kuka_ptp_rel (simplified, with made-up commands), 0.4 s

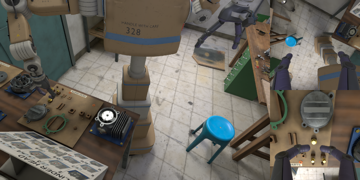R joints 95 85 -129 105 -57 -8 -134, 230 -525 44, 0 0 -100, -48 -88 0, 24, tips 0 -20 130, 0 20 130. L joints 164 10 -141 92 -64 70 -116, 345 220 485, 0 0 -100, 0 -100 0, 126, tips 0 75 146, 0 -74 147. Torso joints 632. Base. Camera 841 -165 790, -66 14 -74, 9 99 10

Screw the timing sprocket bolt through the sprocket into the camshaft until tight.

R: PTP_REL {A1 -0.08, A2 -0.33, A3 0.07, A4 0.25, A5 -0.03, A6 -0.12, A7 0.54}
R: GRIP(23.8)
